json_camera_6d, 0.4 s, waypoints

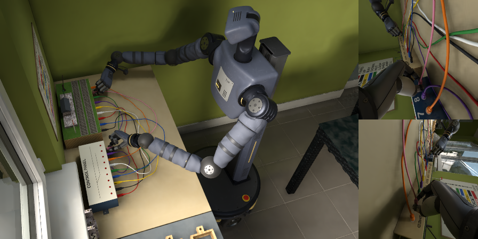R -458 -157 1915, -79 57 21, 32 69 -65, 1, tips 14 36 125, 15 61 125, 6 44 74, -10 40 66, -22 39 59. L -330 135 1672, -80 56 23, 32 72 -62, 1, tips 15 -36 125, 16 -59 126, 7 -44 74, -10 -40 66, -22 -39 60. Base. Camera 1413, 5 -65 -76
{"right": {"position": [-0.458, -0.157, 1.915], "rotation": [0.518, 0.450, 0.728, 0.322, 0.685, -0.653], "gripper": 0.001, "thumb": [0.014, 0.036, 0.125], "index": [0.015, 0.061, 0.125], "middle": [0.006, 0.044, 0.074], "ring": [-0.010, 0.040, 0.066], "little": [-0.022, 0.039, 0.059]}, "left": {"position": [-0.330, 0.135, 1.672], "rotation": [0.511, 0.421, 0.749, 0.319, 0.716, -0.620], "gripper": 0.001, "thumb": [0.015, -0.036, 0.125], "index": [0.016, -0.059, 0.126], "middle": [0.007, -0.044, 0.074], "ring": [-0.010, -0.040, 0.066], "little": [-0.022, -0.039, 0.060]}, "base": [0.000, 0.000, 0.000]}

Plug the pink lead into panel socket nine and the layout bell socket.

{"right": {"position": [-0.458, -0.156, 1.915], "rotation": [0.518, 0.450, 0.728, 0.322, 0.685, -0.653], "gripper": 0.000, "thumb": [0.018, 0.064, 0.111], "index": [0.021, 0.030, 0.112], "middle": [0.006, 0.044, 0.070], "ring": [-0.010, 0.040, 0.063], "little": [-0.020, 0.039, 0.056]}, "left": {"position": [-0.330, 0.135, 1.672], "rotation": [0.511, 0.421, 0.749, 0.319, 0.717, -0.620], "gripper": 0.000, "thumb": [0.019, -0.065, 0.111], "index": [0.022, -0.027, 0.111], "middle": [0.007, -0.044, 0.069], "ring": [-0.010, -0.040, 0.062], "little": [-0.020, -0.039, 0.057]}, "base": [0.000, 0.000, 0.000]}
